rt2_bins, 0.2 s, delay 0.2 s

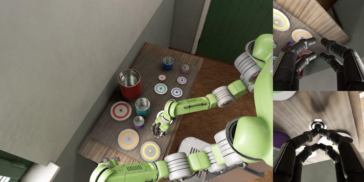R 397 123 71, 20 32 -93, -85 52 0, 0, tips 18 -8 147, 18 8 147, -18 5 146, -18 -6 146. L 521 421 244, 25 -28 -93, 75 67 0, 8, tips 18 12 146, 18 -12 147, -18 -11 146, -18 11 146. Base. Camera 281 491 1167, 29 -46 -84, -90 -44 -6

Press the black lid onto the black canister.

0 129 94 139 128 130 103 255 128 130 127 128 126 126 128 126 126 128 130 127 128 128 128 128 128 128 238 128 128 128 128 128 128 128 128 128 128 128 128 128 128 128
